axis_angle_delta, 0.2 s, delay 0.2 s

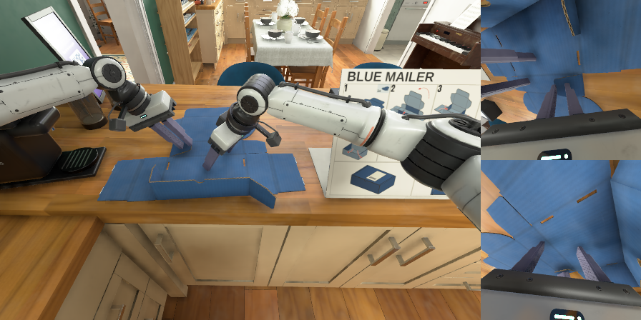R 572 65 19, 27 37 -89, -81 59 0, 84. L 615 171 36, 22 -40 -89, 3 91 -41, 22. Base. Head 0 45. Camera 148 0 426, 71 0 -71, 0 -100 0

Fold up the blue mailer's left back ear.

right position: -0.4 -0.5 -2.2; rotation: -0.79 0.58 0.17 2.6; gripper: 8.4
left position: 0.4 1.9 0.3; rotation: 0.02 -1.00 -0.01 3.7; gripper: 0.0
base: 0.0 0.0 0.0
